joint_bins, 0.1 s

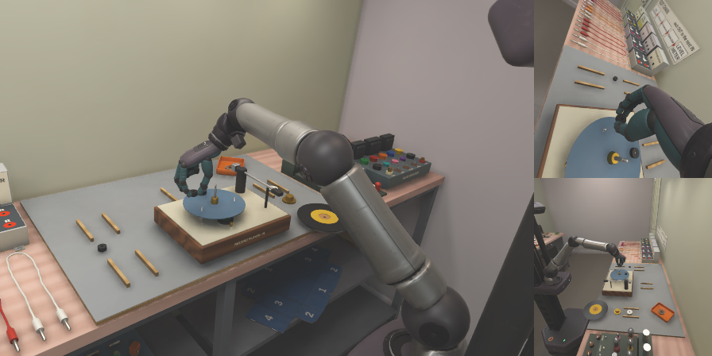R joints -25 46 -48 59 69 79 -82, 667 129 164, 1 0 -100, 45 89 1, 13, tips 16 33 124, 23 60 125, 6 63 126, -10 43 56, -22 41 51. Torso joints 592. Base. Camera -115 644 637, 65 -64 -41, -66 -74 11

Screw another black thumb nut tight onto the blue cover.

129 129 129 130 127 128 124 0 128 128 128 128 128 128 128 127 128 128 128 128 128 128 128 128 128 128 128
